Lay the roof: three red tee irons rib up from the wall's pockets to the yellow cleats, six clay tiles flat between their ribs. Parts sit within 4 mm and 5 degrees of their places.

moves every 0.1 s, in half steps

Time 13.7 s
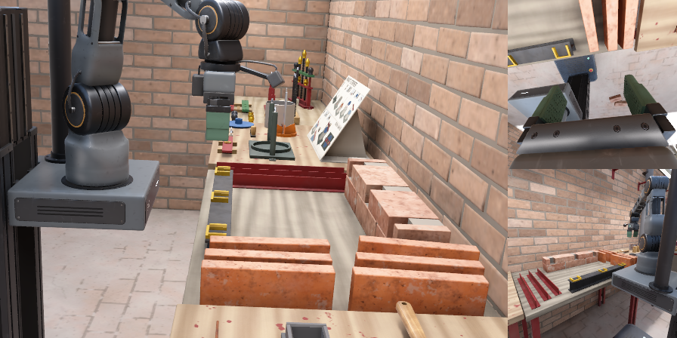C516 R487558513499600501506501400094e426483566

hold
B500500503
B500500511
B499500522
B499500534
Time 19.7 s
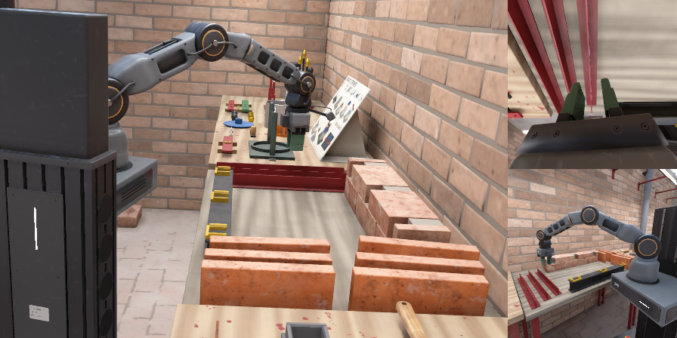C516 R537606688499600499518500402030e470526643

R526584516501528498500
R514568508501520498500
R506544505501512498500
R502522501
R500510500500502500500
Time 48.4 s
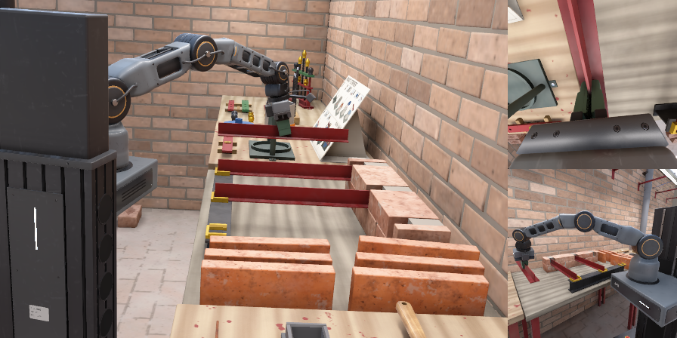C516 R530598719524597501505500400004e461533658

R501468430
R502486409
R503492396
R503494392
R503494392
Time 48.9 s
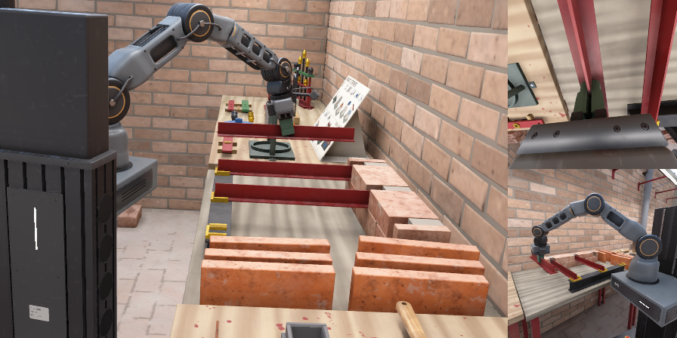C516 R531595695524597502506500400004e459513644

R503496392
R503496392
R503494392497502501500
R504494394
R504494394
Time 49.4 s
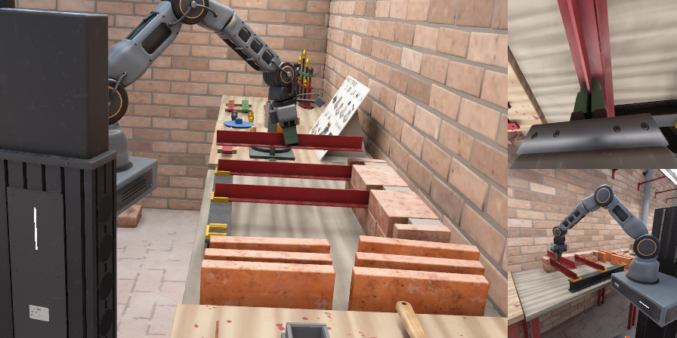C516 R532595665524597501505500400004e457502630

R503496392500502500500
R503496392
R503496392
R503494392
R505494392
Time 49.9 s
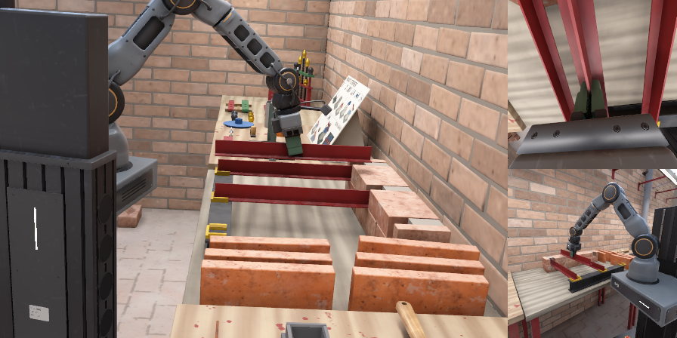C516 R533596636524597501505500400004e455497616

R504496394
R504496394
R503496392
R503496392497502501500
R503496392
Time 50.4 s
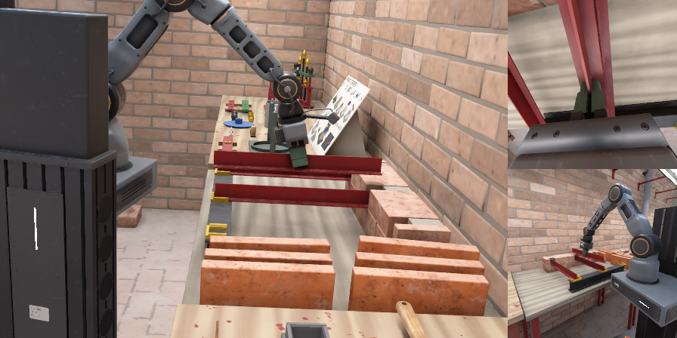C516 R534596606524597501505500400004e455496605

R503496392500502500500
R503496392
R504496394
R504494394498502499500
R502496393
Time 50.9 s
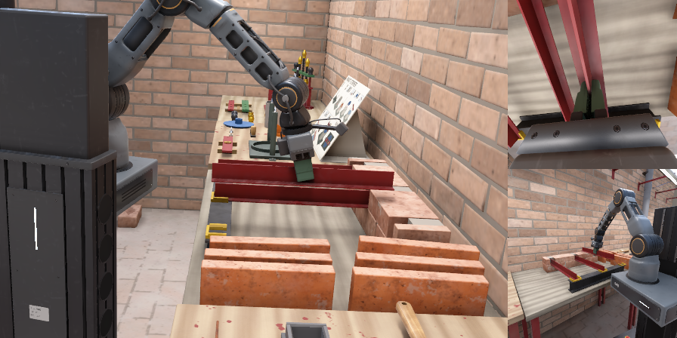C516 R535596577523597501504500400004e457498593

R503496392
R504496394500502500500
R504498399
R503504407
R501514435
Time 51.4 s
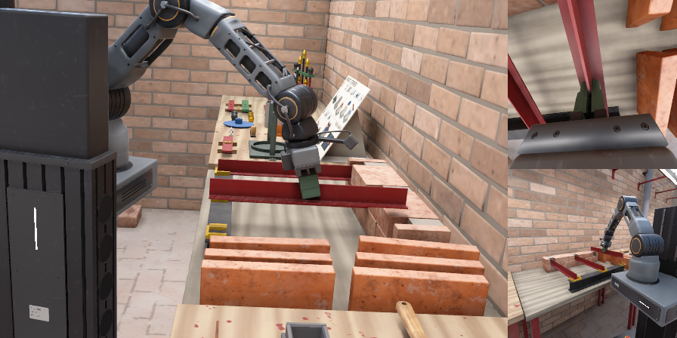C516 R536597549523597501504501400004e460504580

R501518465
R501512489
hold
hold
R499494502
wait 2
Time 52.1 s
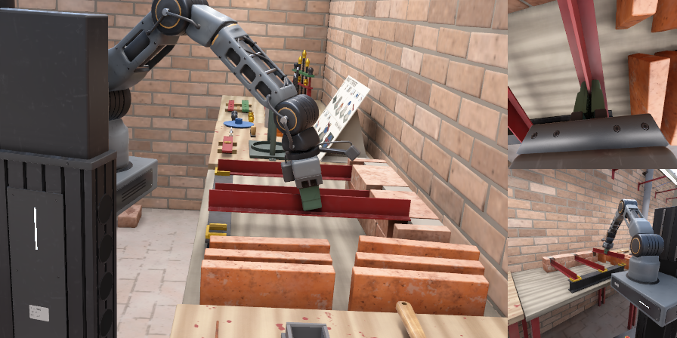C516 R537601544524597501503500400004e462507577

R498494499
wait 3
R501498503
R502502505
R501506503
R499512502
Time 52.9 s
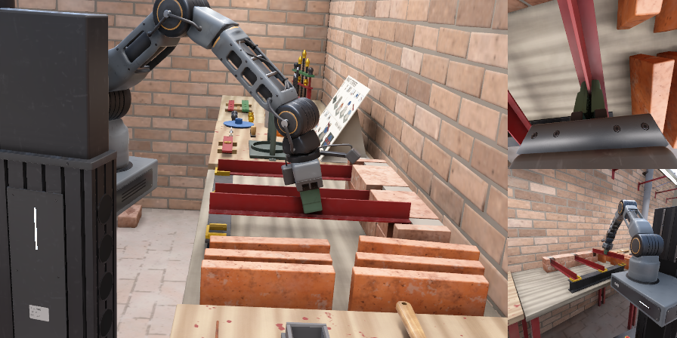C516 R537603544524597501503500400004e462508577

R500524500
R502536501
R502540501
R500536500
R498526499
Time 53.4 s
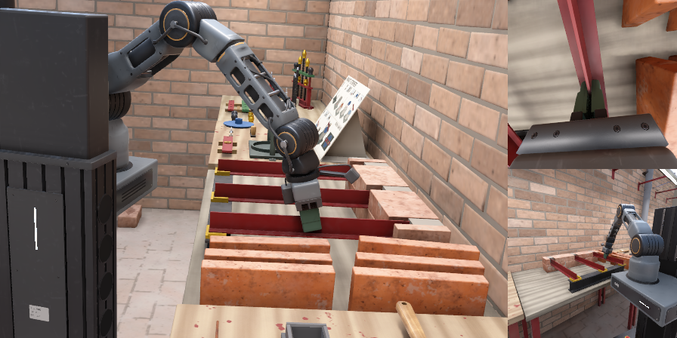C516 R538614544524597501503500400004e466513575

R498514499
R498502499
hold
hold
R500494500
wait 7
R498500499500500500540
R498500499500500500540
R498500499500500500540
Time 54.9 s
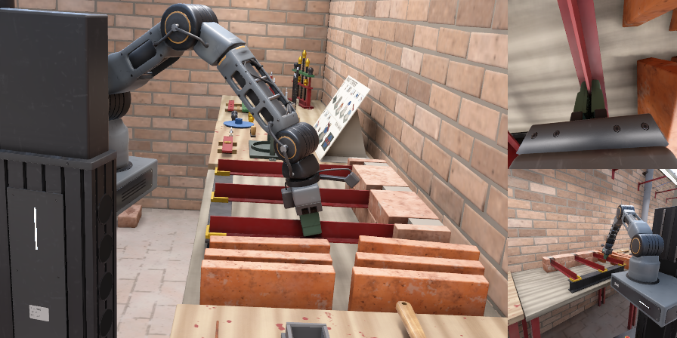C516 R538615544524597501503500400004e467515574

R499500502500500500540
R499500502500500500540
R499500502500500500535
hold
hold
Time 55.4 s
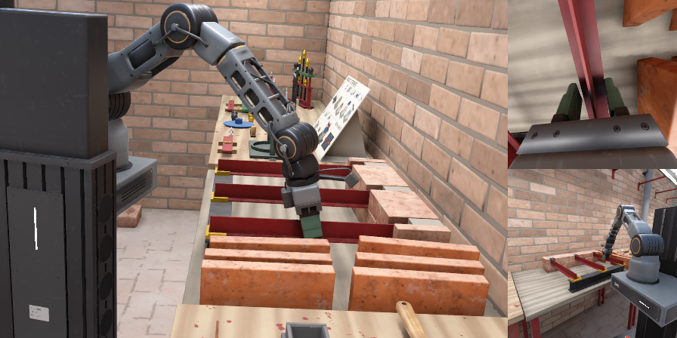C516 R538615544524597501503500400045e467514575

hold
hold
R500496500
R498480499499496502500
R497458501499490502500
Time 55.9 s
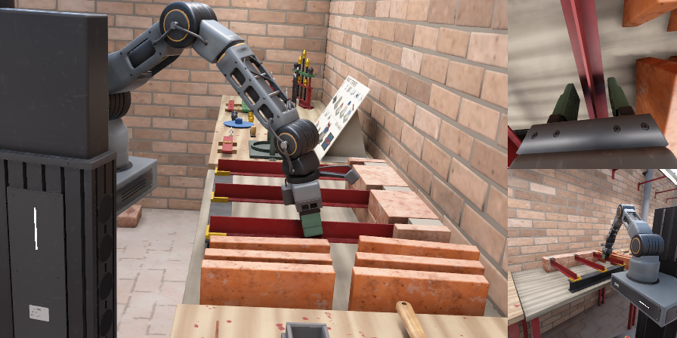C516 R538612544523597501505500400048e466514575

R496432509497484501500
R492420523497480503500
R483432547498478505500
R472458571498478504500
R466482590497480503500
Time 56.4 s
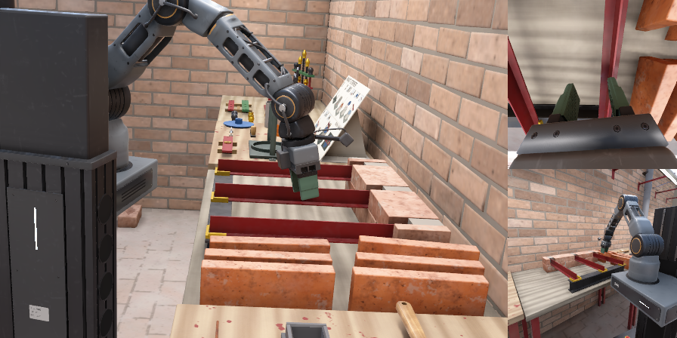C516 R533596556520598503524498403048e459502582

R461494601497480503500
R461500605498482504500
R462500603499482502500
R460500603499482502500
R459500604498482504500
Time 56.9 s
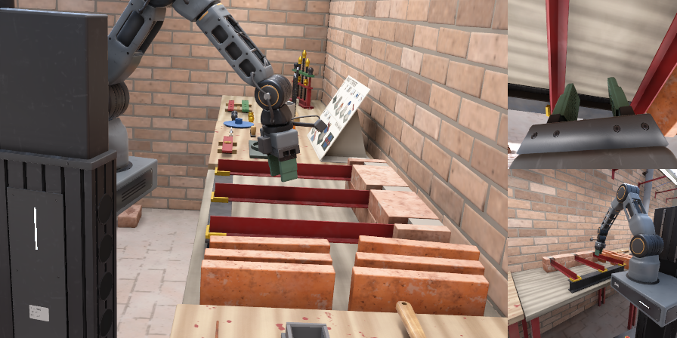C516 R522596585518598504541496409048e450493595

R460500603498480504500
R462500603498480504500
R462500603499482502500
R459500604499482502500
R456498601498482504500
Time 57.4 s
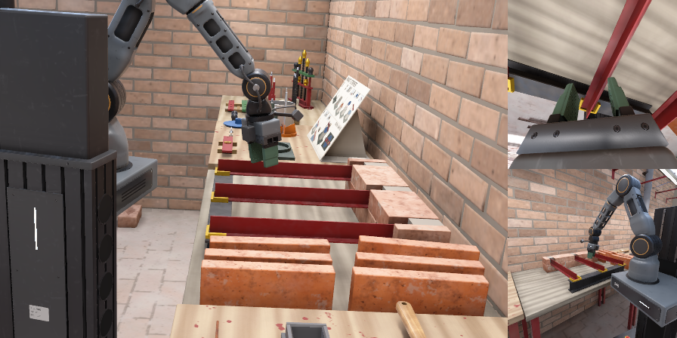C516 R511596613515599504557495418048e443489606

R454498600498480504500
R452500601498480504500
R446500599498480504500
R442500594500478504500
R438500593500478504500
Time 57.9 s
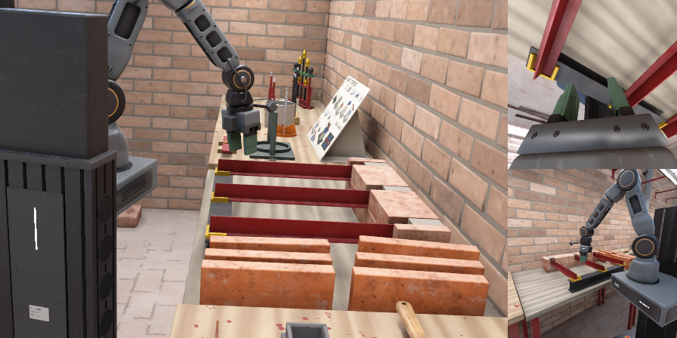C516 R496596639511599504572495431048e436487614

R434500591498478504500
R430500587498476504500
R425500582498476504500
R422500579498476504500
R419500577498476505500
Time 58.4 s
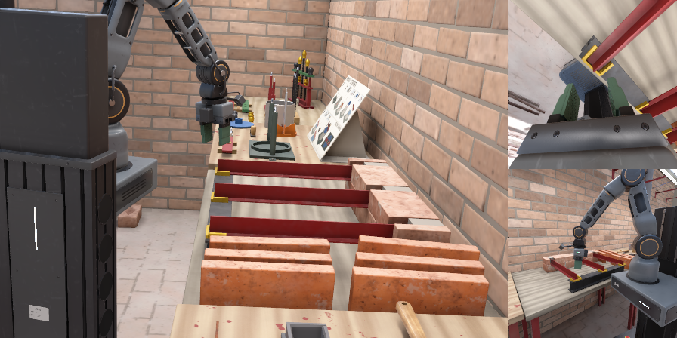C516 R476596662507600503586496448048e429486620

R416498574498476505500
R415498571498474505500
R413500570498474504500
R413500570498476504500
R413500570498476505500
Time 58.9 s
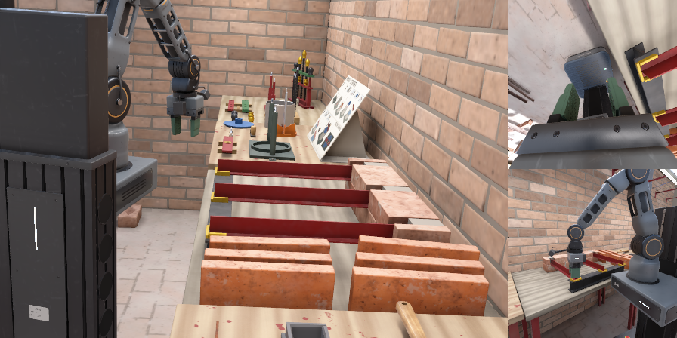C516 R452596680504600501595497470048e423486626

R416500569498474505500
R423500564498476505500
R438500549498484504500
R461500533500490504500
R482500516501494503500
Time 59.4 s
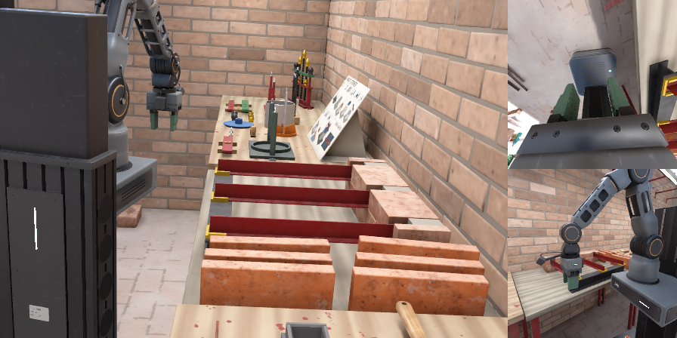C516 R436596693500600500599500486048e419488634

hold
hold
hold
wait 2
B495500495
B486500487
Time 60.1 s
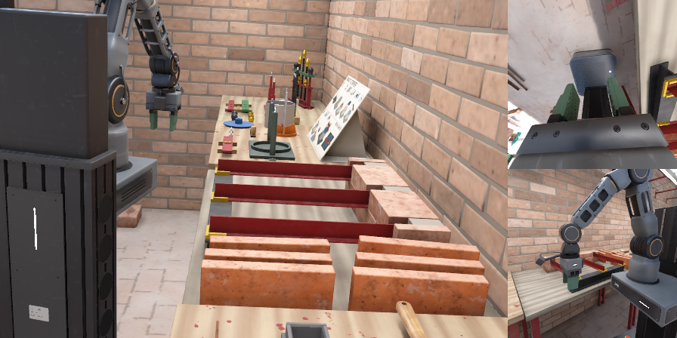C516 R436596693500600500599500486048e419488633

B476500478
B467501469
B460502460
B452502454
R501500498 B446503452
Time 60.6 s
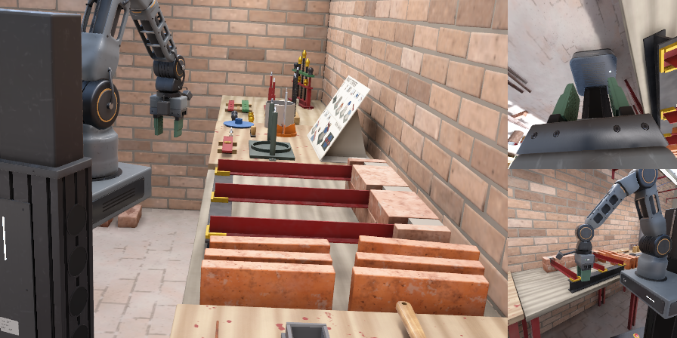C516 R443596670500600500597500474048e419488613

B440503447
B436504443
B433504441
R500498500 B432504439
B431504440
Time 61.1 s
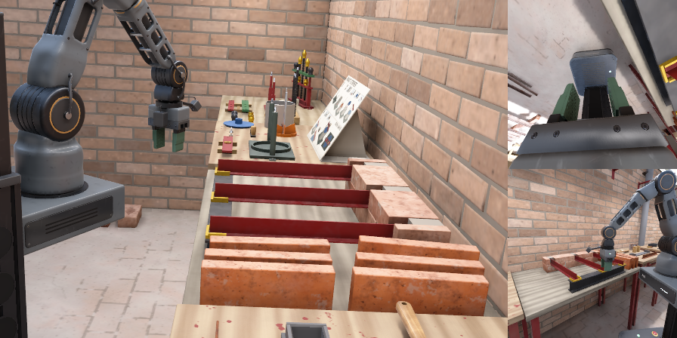C516 R448596627500600500589500454048e413488577

B432504440
B434504443
B438504446
B443503450
B449503456
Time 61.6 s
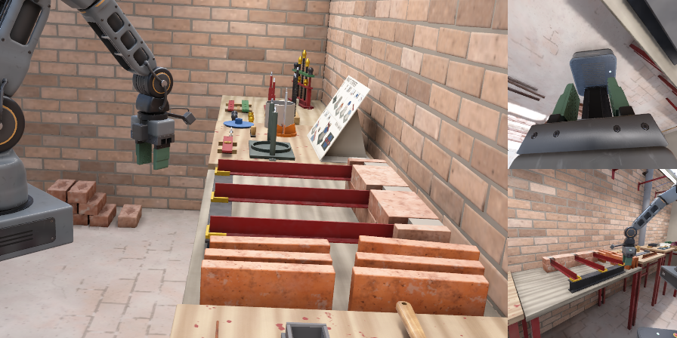C516 R444596584500600500576500436048e399488543

B455502462
B463502469
B471501476
R501502503 B480501484
B490501492
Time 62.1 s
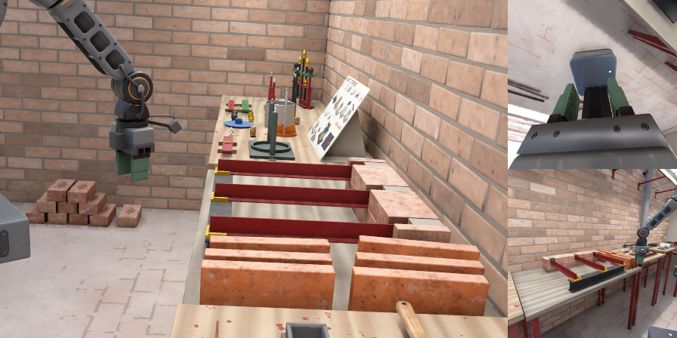C516 R438596563500600500569500427048e388488527

R499500502 B499501494
B508501487
B516500473
B524500457
R504502500 B531499445
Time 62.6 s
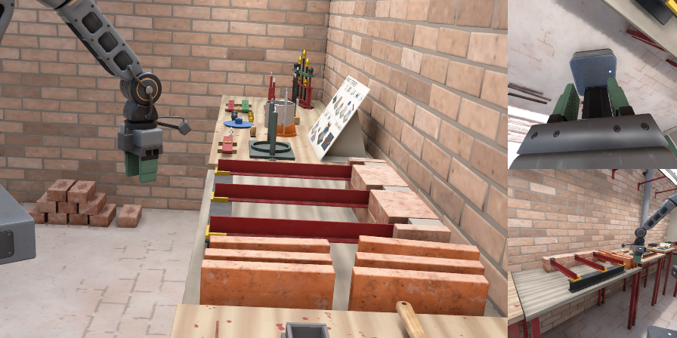C516 R446596561500600500564500423048e394488528

B537498436
R503500499 B542497428
B545497424
R501500498 B548496421
B549496420
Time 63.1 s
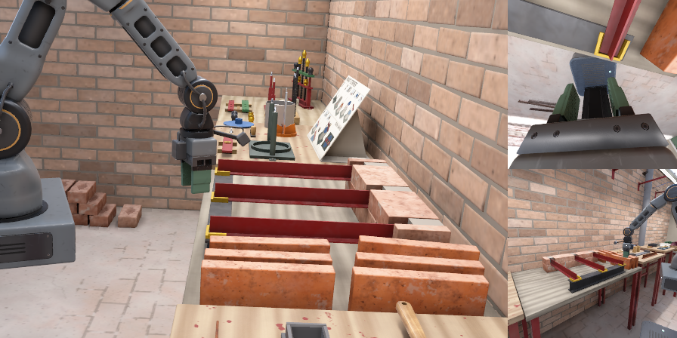C516 R478596546500600500543500410048e419488528

B548496422
B546496427
B542496432
R500500500 B538497441
B532498452
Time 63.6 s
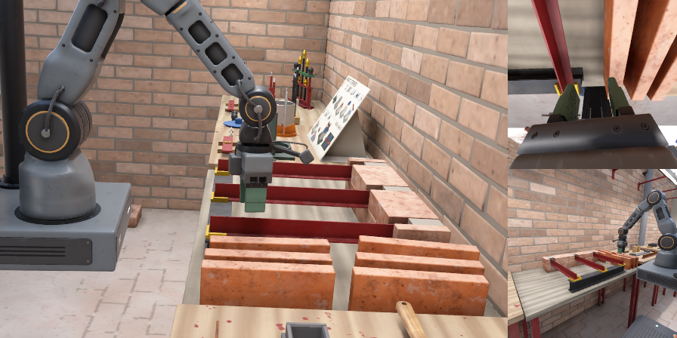C516 R507596523500600500517500401048e445488521

B525498464
R499500502 B516498475
B508499488
R498498504
hold
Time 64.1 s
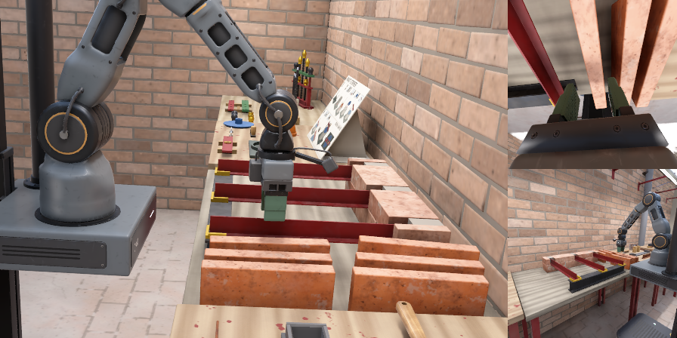C516 R514596515500600500509500400048e453488518

hold
hold
R499514497 B500500500
R500532496
R498550495499502502500
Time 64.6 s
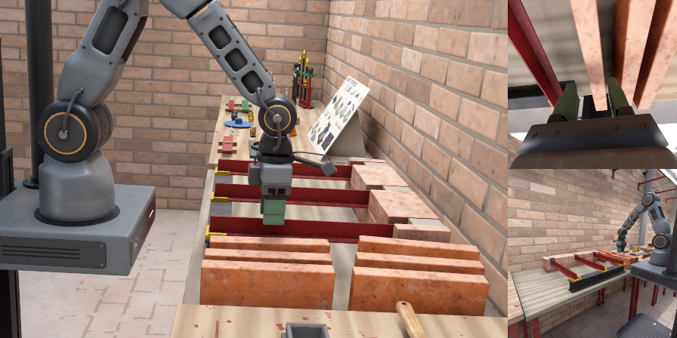C516 R514599515500600500509500400048e455489518

R499560493
R500562496
R501558498
R500546500
R500532500
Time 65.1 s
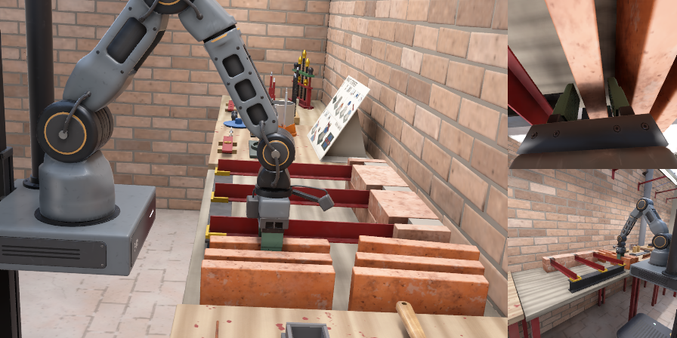C516 R514615514499600500508500400048e466496517

R500516500
R500506500502500501500
hold
hold
R500498500500500500460
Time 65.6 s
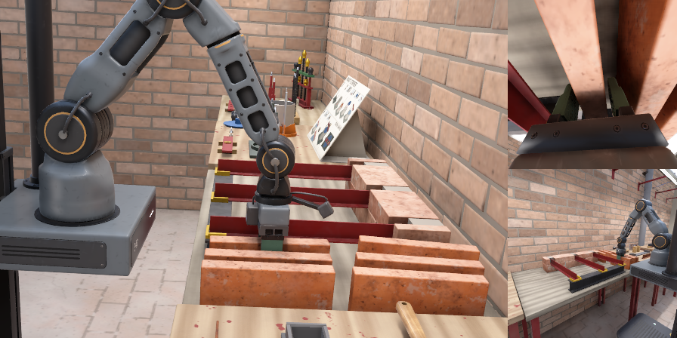C516 R514617514499600500508500400048e468497516

R500498500500500500460
R500500500500500500460
R500500500500500500460
R500500500500500500463
R499500502
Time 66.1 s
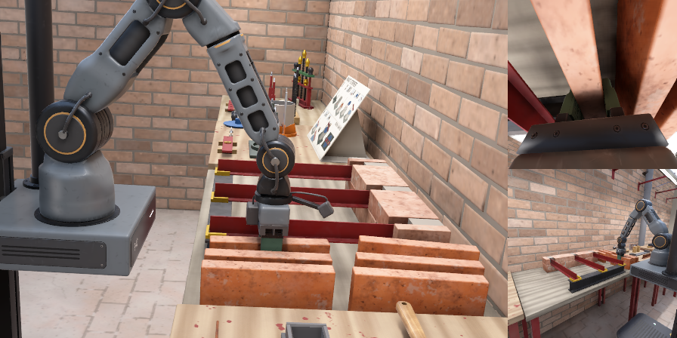C516 R514617513499600500508500400032e468497516

R498498504500500500500
R498480504
R499456502
R503418499
R503384499
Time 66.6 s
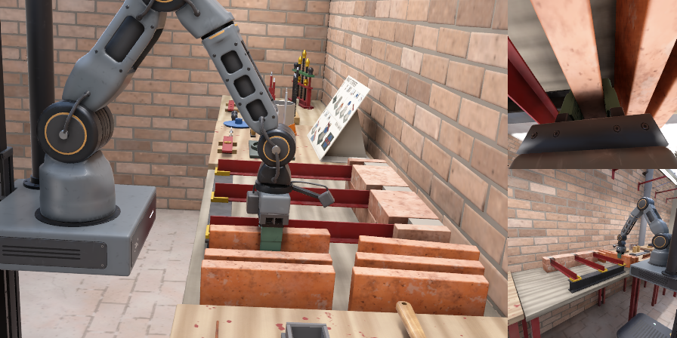C516 R514609514498600500508500400032e462493517

R502374501
R502382501
R506404507497496497500
R514426517493488497500
R522456530489480495500
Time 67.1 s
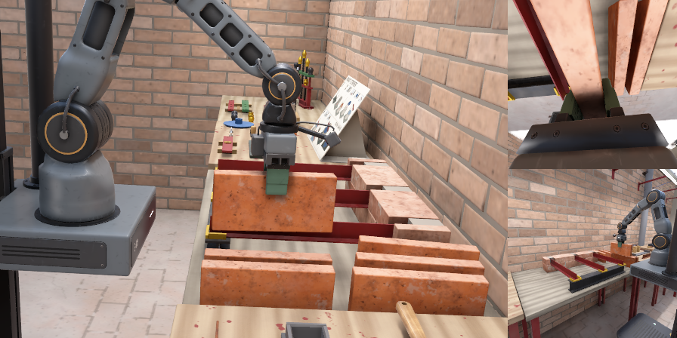C516 R515583516499600498512498401032e445486519

R530478540487474494500
R534488546485470495500
R537490550483468494500
R534492551484468493500
R532492550484466493500
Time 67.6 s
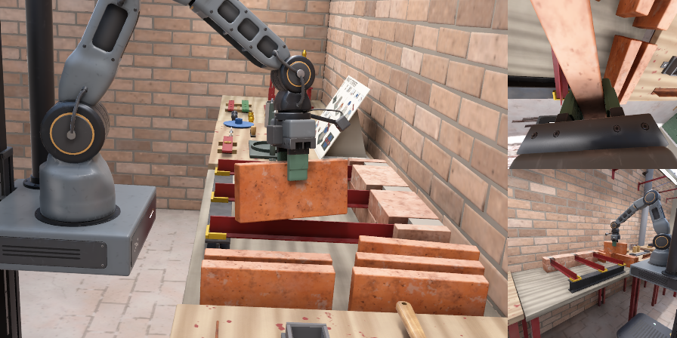C516 R524581528507598484539482410032e450487524

R532490550484466491500
R535490549485468489500
R533492548487468490500
R530494549487468490500
R530494549486468487500
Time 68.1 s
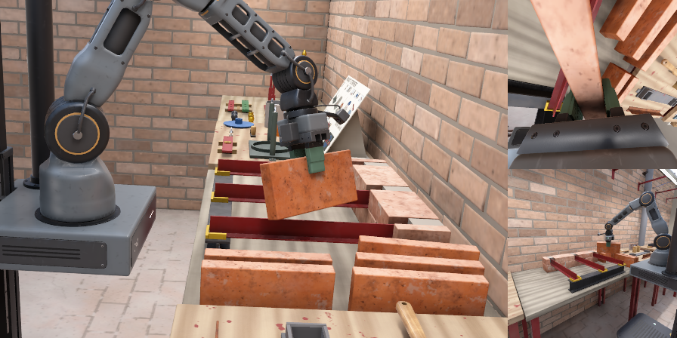C516 R534582541522594475563467429032e454490530

R531492547487468485500
R531492547490468484500
R530494545490466484500
R530494545490466484500
R530494545490468482500
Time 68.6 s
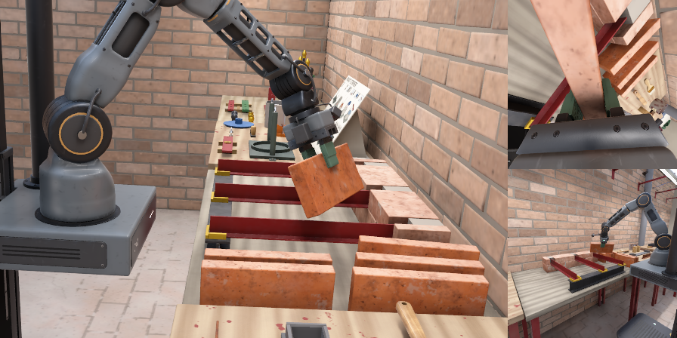C516 R543582554543587476576451456032e458493536

R530494545491468481500
R530496545493468481500
R529496542495468482500
R531496543496468480500
R529496542497468479500
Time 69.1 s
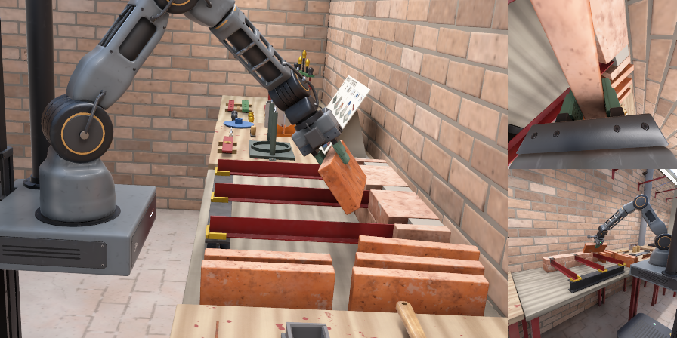C516 R553584566562578487576437484032e461496540

R530496540498468479500
R526502534499472484500
R519508526498480486500
R510516516498488490500
R504520506501494494500
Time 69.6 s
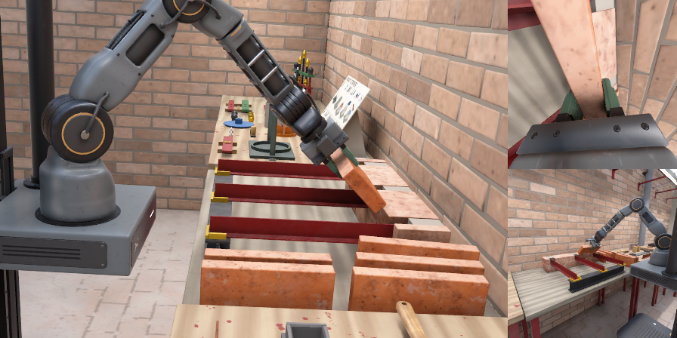C516 R559588575572569502569428502032e466500543

R500512500
R499500497
hold
hold
hold
hold
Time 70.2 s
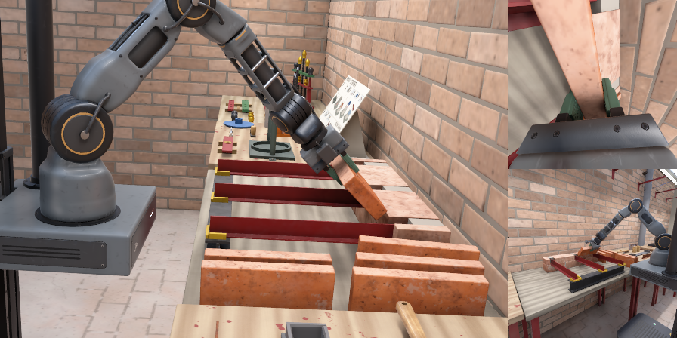C516 R560591575573569503569427502032e467501543

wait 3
R498486499
hold
hold
R497490501
hold
hold
